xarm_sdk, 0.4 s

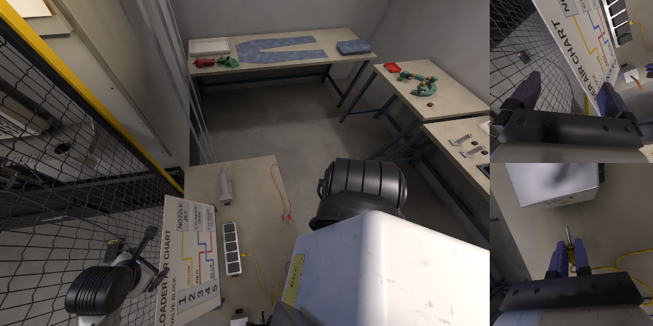R 3 144 55, 17 28 -94, 53 -84 -15, 14. L 433 68 466, 11 -15 -98, -98 14 -13, 94. Base. Camera 186 -61 1024, 19 -46 -87, -92 -39 0
right.set_servo_cartesian([2.8, 144.0, 55.4, -170.9, -17.1, 29.4])
right.set_gripper_position(126)
left.set_servo_cartesian([433.4, 67.9, 466.1, -172.5, -7.6, -98.9])
left.set_gripper_position(850)
base.move(0.0, 0.0, 0.0)

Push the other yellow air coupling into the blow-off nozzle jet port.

right.set_servo_cartesian([25.1, 154.5, 55.5, -170.8, -17.0, 29.4])
right.set_gripper_position(0)
left.set_servo_cartesian([433.6, 68.0, 466.4, -172.5, -7.6, -98.9])
base.move(0.0, 0.1, 0.0)
